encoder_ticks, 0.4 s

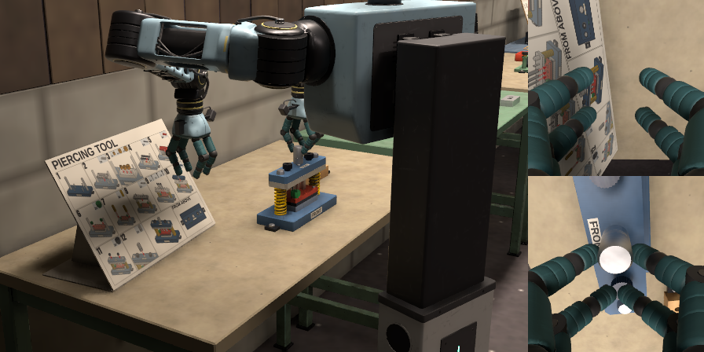R joints 82 44 -96 95 -97 79 -140, 494 -191 181, 0 0 -100, 98 21 0, 21, tips 19 -19 130, 19 18 131, -19 9 128, -19 -7 127. L joints 97 36 -115 95 -86 69 -103, 487 153 189, 0 0 -100, -94 -34 0, 34, tips 18 25 131, 19 -25 131, -19 -25 131, -19 25 131. Torso joints 853. Base. Camera -849 992 665, 75 -59 -30, -62 -78 -1
2977,2550,952,3127,941,2941,450,21,19,-19,130,19,18,131,-19,9,128,-19,-7,127,3150,2460,744,3134,1067,2835,877,34,18,25,131,19,-25,131,-19,-25,131,-19,25,131,853,0,0,2048

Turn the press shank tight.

2965,2571,963,3182,923,2947,1162,6,19,-7,127,19,3,125,-19,3,125,-19,-2,125,3150,2460,744,3134,1068,2836,876,34,18,25,131,19,-25,131,-19,-24,131,-19,24,131,853,0,0,2048
